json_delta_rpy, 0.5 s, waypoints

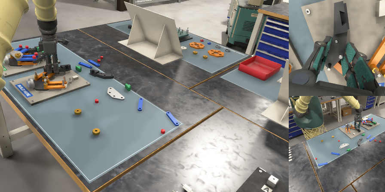R 779 24 51, 0 0 -100, -85 -53 0, 32. Base. Camera -188 -677 648, 82 19 -54, 28 -95 9

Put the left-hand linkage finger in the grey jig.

{"arm": {"position": {"x": 0.1, "y": 0.3, "z": -2.6}, "grip": 0.38}, "base": {"forward": 0.0, "left": 0.1, "turn_left": 0.0}}
